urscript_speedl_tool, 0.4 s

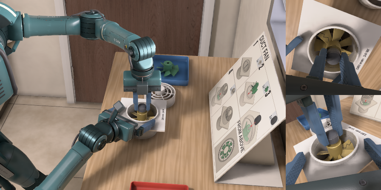R -16 862 1012, 54 28 79, 82 0 -57, 110. L 4 845 1040, 1 100 1, 100 -1 2, 25. Base. Camera 941, 0 61 79, 100 -1 0

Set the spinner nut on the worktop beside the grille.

speedl(in_tool([0.000, 0.000, 0.000, 0.00, 0.00, 0.00]), a=5) # right
rq_move(0) # right
speedl(in_tool([0.000, 0.000, -0.007, 0.01, -0.01, -0.02]), a=5) # left
rq_move(255) # left
set_base([0.000, 0.000, 0.000])
